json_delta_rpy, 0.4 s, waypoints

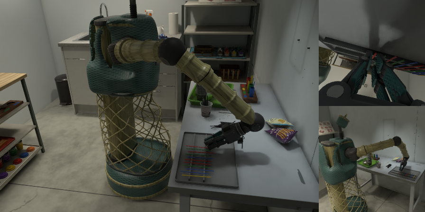R 664 -457 46, -80 -16 -58, 19 -98 1, 11. Base. Camera 874 -1502 778, -37 82 -45, 92 39 -4

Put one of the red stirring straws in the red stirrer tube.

{"arm": {"position": {"x": -0.9, "y": 0.0, "z": -1.1}, "rotation": {"roll": 0.2, "pitch": -0.2, "yaw": 0.0}}}
